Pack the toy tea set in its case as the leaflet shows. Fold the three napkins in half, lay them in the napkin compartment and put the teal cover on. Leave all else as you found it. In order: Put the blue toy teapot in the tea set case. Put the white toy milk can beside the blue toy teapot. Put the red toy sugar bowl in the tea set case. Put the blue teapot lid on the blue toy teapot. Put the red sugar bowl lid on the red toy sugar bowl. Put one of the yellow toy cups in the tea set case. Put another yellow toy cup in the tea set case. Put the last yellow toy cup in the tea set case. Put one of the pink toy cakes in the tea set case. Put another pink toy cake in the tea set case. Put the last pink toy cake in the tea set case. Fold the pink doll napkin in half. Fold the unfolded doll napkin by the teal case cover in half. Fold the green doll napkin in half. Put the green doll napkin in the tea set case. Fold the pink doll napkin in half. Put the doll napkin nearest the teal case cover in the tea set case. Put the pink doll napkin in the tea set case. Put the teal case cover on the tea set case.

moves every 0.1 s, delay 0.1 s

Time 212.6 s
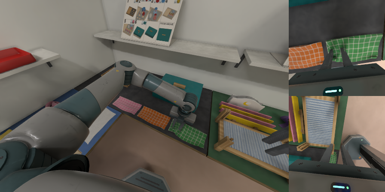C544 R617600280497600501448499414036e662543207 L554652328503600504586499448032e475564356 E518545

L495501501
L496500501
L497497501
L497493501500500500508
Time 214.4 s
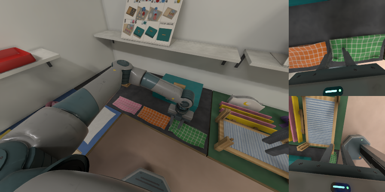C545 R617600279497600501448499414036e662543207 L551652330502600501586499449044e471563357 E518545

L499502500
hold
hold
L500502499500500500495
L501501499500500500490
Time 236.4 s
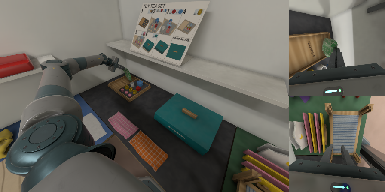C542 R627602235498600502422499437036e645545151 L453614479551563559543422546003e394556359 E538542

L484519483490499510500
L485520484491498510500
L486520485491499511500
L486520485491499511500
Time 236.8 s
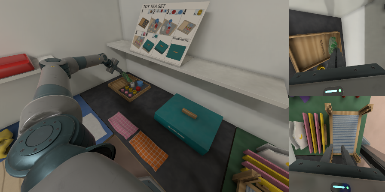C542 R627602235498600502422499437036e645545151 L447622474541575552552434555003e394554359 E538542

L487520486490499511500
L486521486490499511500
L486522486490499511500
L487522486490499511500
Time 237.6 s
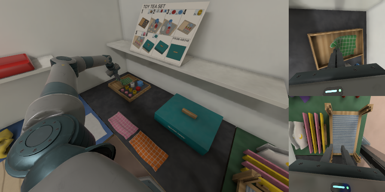C542 R627602235498600502422499437036e645545151 L437640464514595529566469569003e404554366 E538542

L489523489488499512500
L491518490489500511500
L494513492491500509500
L497507495
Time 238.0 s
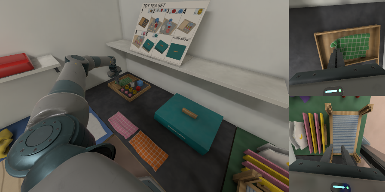C542 R627601235498600502422499437036e645545151 L434647461501599515569488572003e415556371 E538542

hold
hold
hold
hold
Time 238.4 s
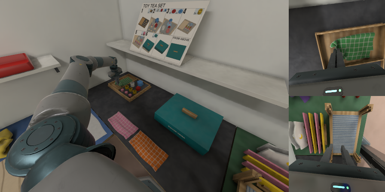C542 R627601235498600502422499437036e645545151 L433648461499599514569491572003e417556371 E538542

L500500499499500500500
L500501499
L500503499498500501500
L500504499497500502500
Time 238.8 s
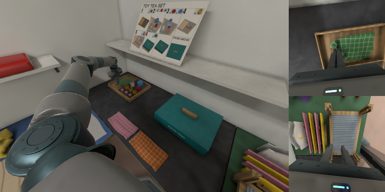C542 R627601235498600502422499437036e645545151 L433648461499599513569491572003e418557372 E538542

L499505499496500502500
L500505499496500501500
L500504498497500501500
L500502498498500501500
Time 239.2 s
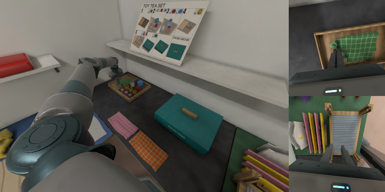C542 R627601235498600502422499437036e645545151 L433650461498600508569496572003e424560374 E538542

L500502498
hold
hold
hold
L499502498500500500510
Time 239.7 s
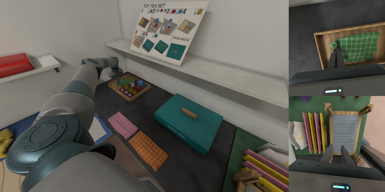C542 R627601235498600502422499437036e645545151 L433650461497600507569497573003e427561375 E538542

L498502497500500500508
L497501496
L497500496500500500506
L496500496
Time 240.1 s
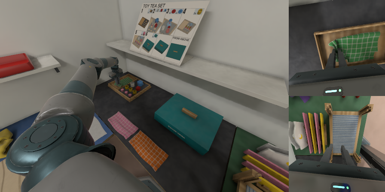C542 R627601235498600502422499437036e645545151 L433651461497600507569497573010e426561374 E538542

L496501496500500500509
L496501496
L497501496500500500506
L496501496
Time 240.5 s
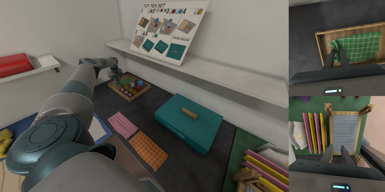C542 R627601235498600502422499437036e645545151 L432651460497600507569497572021e424560374 E538542

L496501496500500501506
L496501495
L497501495500500500505
L496501496
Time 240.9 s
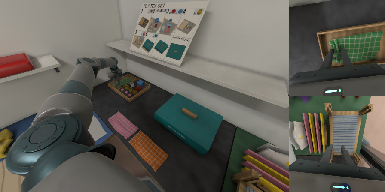C542 R627601235498600502422499437036e645545151 L431651459497600507569497573033e422560373 E538542

L496501496500500500506
L496501496
L497500496
L497495497
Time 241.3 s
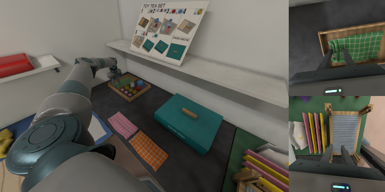C542 R627601235498600502422499437036e645545151 L430651458497600507569497572044e421559373 E538542

L498487498
L499471498
L500460498
L500467498
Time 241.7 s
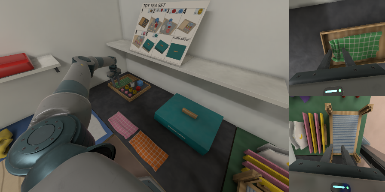C542 R627601235498600501422499437036e645545151 L430647457497600507569498572044e418556372 E538542

L500482499
L500495499
hold
hold
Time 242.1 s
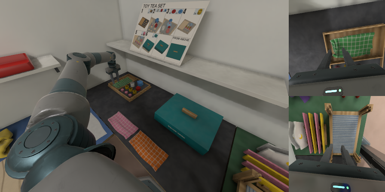C542 R627601235498600502422499437036e645545151 L430639458497600507569497573044e416552371 E538542

L503499502502503500497
L506499506504506500493
L510500511507511500500
L512500515510514500496
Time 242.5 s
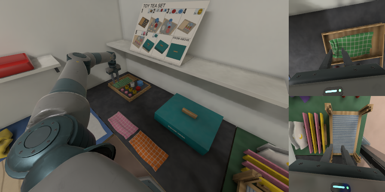C542 R627601235498600502422499437036e645545151 L431639458497600509571496570037e416552371 E538542

L514500518512516501500
L515500519512516501495
L516501519512516502500
L515501518512516503496
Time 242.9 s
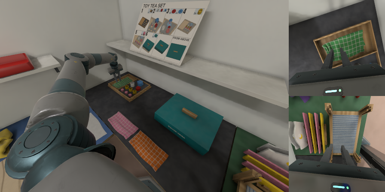C542 R627601235498600502422499437036e645545151 L436639465499598522583489555028e414553370 E538542

L515501518513516503500
L515500518513516503495
L515500518512516504500
L515501518512515505496e505501502
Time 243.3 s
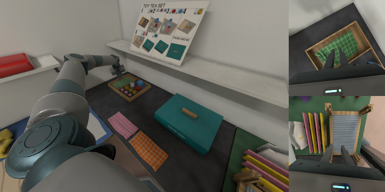C542 R627601235498600502422499437036e645545151 L442640473502592538593485532019e413554370 E538542

L515501519513515505500
L515501519513515506495
L515501519513514506500
L515501518513514507500
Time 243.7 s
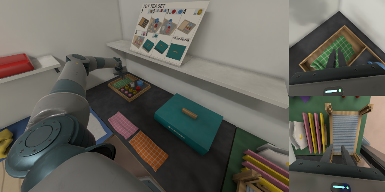C542 R627602235498600502422499437036e645545151 L447642480504586551599488512010e415555371 E538542

L515500518513513507500
L514501517513513508497
L512503514510510506500
L510505510507507504500
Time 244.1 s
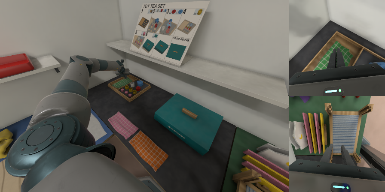C542 R627601235498600502422499437036e645545151 L452642486506578562600496496004e417557371 E538542

L506507507
L504509504
L503510503
L503511502
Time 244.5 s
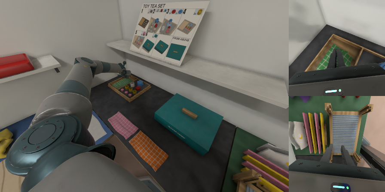C542 R627601235498600502422499437036e645545151 L455645489507575566599500490004e421559373 E538542

L502509501
L501506501
hold
hold
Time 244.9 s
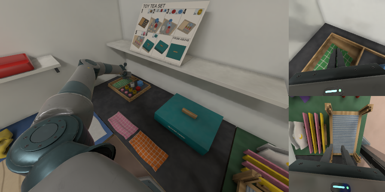C542 R627601235498600502422499437036e645545151 L456649490507575566599500490004e424562373 E538542

hold
L500500499
L499500500
L498500501
L496500502
L495500504
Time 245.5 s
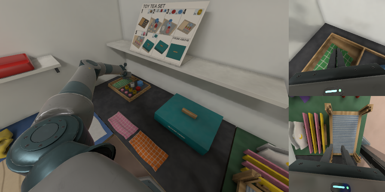C542 R627602235498600502422499437036e645545151 L456649491507575566600500490003e424563374 E538542

L494500505
L494500505
L493500505
L494500505
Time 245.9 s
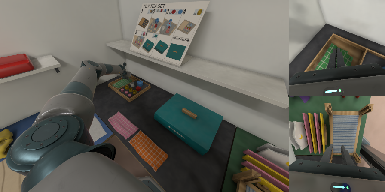C542 R627602235498600502422499437036e645545151 L454649493507575566599500490003e425564374 E538542

L494500505
L495500504
L496500503
L497500502
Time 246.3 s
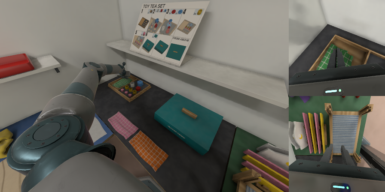C542 R627602235498600502422499437036e645545151 L452649495507575566599499490003e427566374 E538542

hold
hold
hold
L500500498
L502500497
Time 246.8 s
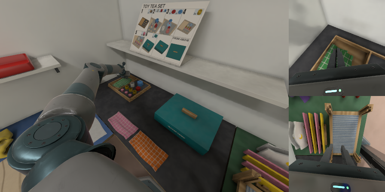C542 R627602235498600502422499437036e645545151 L452649496507575566599500490003e428567374 E538542

L504500495
L505500493
L506500492
L507500492
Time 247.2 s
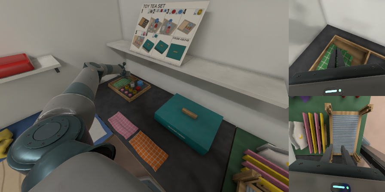C542 R627602235498600502422499437036e645545151 L453649495507574566600500490004e427566374 E538542

L507500493
L507498493500500500506e500493500
L505493495e500492501
L503487496500501500505e497490500
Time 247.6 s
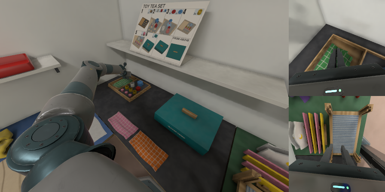C542 R627601235498600502422499437036e645545151 L455649493507574566600500490009e426564374 E538542

L504484495499504501500
L507486491498509501504
L511491487498514500500
L514495484498517500504
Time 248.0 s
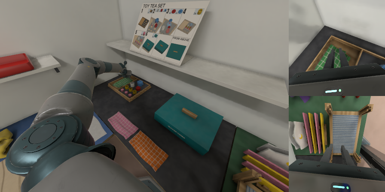C542 R627601235498600502422499437036e645545151 L457645491509575565599501486018e423560373 E538542

L516497483498519500500
L516496483499519500500
L514496486499516500500
L511497489500513500500
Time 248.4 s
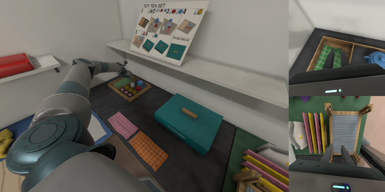C542 R627601235498600502422499437036e645545151 L462644486523577560593500464022e417560371 E538542

L507498493500508500500
hold
hold
hold
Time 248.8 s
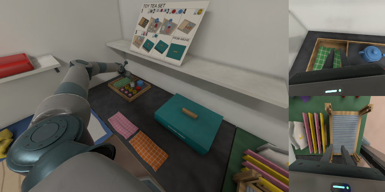C542 R627601235498600502422499437036e645545151 L465643483529577557588501453022e415561370 E538542

hold
hold
hold
L499498499
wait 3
L500498498499497500500
L501499498498493500495
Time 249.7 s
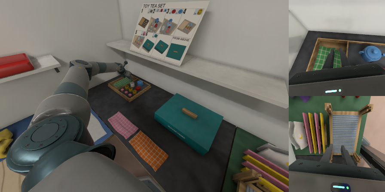C542 R627601235498600502422499437036e645545151 L465643483529577557589500454022e415561370 E538542

L502499498497488500500
L502499498497484500496
L502498497497482501500
L502498498497481501496
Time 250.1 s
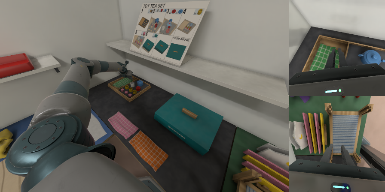C542 R627601235498600502422499437036e645545151 L465644482521579558595499468013e417559371 E538542

L502498498497481501500
L502499498498481500500
L502498498499480501500
L501498497500480501492
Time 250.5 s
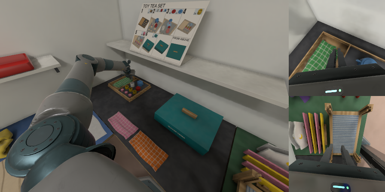C542 R627601235498600502422499437036e645545151 L466643482506581558600499491008e423556373 E538542

L502498498500480501500
L501499498500481500500
L501503498500481500500e525510506
L500508497499481500500
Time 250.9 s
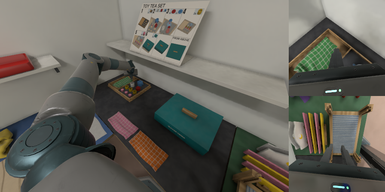C542 R627601235498600502422499437036e645545151 L467643482492581558599499515000e430555375 E538542

L500510497499484500500
L501508498499488500500
L500504498500493500500
hold
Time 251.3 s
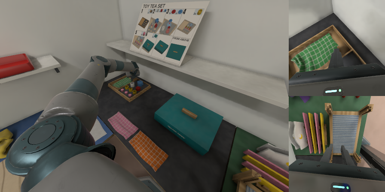C542 R627602235498600502422499437036e645545151 L467647481481582554594499533000e438559377 E538542

hold
L500499499
hold
hold
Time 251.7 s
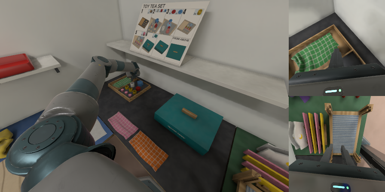C542 R627602235498600502422499437036e645545151 L467647481480582554594499535000e439559377 E538542

L500500499
L500501499
L499502500
L499503500
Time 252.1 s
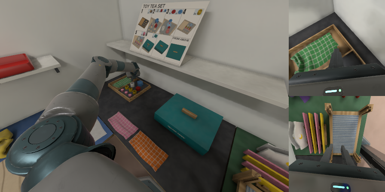C542 R627602235498600502422499437036e645545151 L467648481480582554594499535000e440559377 E538542

L499503501
L498503502
L497501503
L496500504
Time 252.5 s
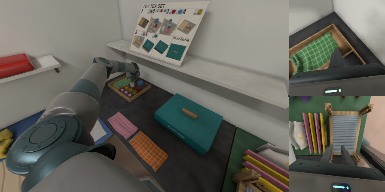C542 R627602235498600502422499437036e645545151 L467650482480582554594499535000e441561377 E538542

L496499505
L496499506
L496498506
L497499506
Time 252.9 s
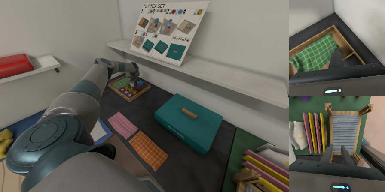C542 R627602235498600502422499437036e645545151 L465650484480582554594499535000e442562377 E538542

L497498505500500500500
L497498505
L496498504
L497498503
